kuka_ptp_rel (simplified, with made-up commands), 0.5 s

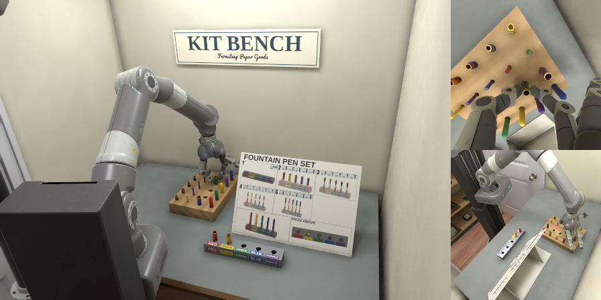R joints 0 50 -22 83 5 55 19, 685 -173 86, 3 -6 -100, 49 -87 7, 12, tips 0 -18 176, 30 122 159, 0 17 179, -30 122 159. Torso joints 798. Base. Camera -603 -365 875, 89 10 -45, 8 -100 -6

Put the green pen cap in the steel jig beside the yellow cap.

PTP_REL {A1 -0.20, A2 -2.38, A3 -0.32, A4 0.20, A5 -1.71, A6 2.39, A7 -1.49}
GRIP(0.0)
SET_thumb({thumb_x 0.0, thumb_y 6.5, thumb_z -4.1})
SET_index({index_x 0.0, index_y -14.5, index_z 11.8})
SET_middle({middle_x 0.0, middle_y -10.1, middle_z -5.4})
SET_ring({ring_x 0.0, ring_y -15.2, ring_z 11.4})
